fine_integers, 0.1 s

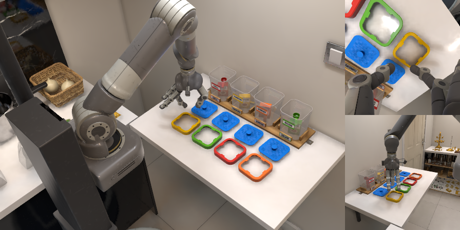R 543 85 113, 2 2 -100, -61 79 1, 34, tips 0 -29 176, 30 122 159, 0 28 178, -30 122 160. Camera -301 -829 1193, 46 58 -67, 71 -70 -11
54336,8542,11317,-10130,29505,222,3400,0,-2950,17580,3034,12240,15910,0,2780,17808,-3034,12180,15959

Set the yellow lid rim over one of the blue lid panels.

51711,9884,8406,-10379,29601,124,3401,0,-2902,17575,3034,12487,15662,0,2707,17797,-3034,12502,15647
